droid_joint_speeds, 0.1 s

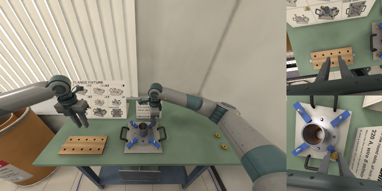R joints 73 23 -74 103 -104 102 166, 573 -63 212, 0 0 -100, 100 1 0, 27. L joints 83 64 -76 124 92 -99 60, 485 342 296, 0 0 -100, 0 -100 0, 29. Torso joints 707. Base. Head 0 35. Camera 143 2 749, 81 0 -58, 0 -100 0

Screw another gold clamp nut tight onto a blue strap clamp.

[0.11, 0.02, -0.15, -0.01, 0.09, -0.12, -1.97, 0.68, 0.00, 0.00, 0.00, 0.00, 0.00, 0.00, 0.00, 0.78, 0.000, 0.000, 0.000, 0.00, 0.00, 0.00]
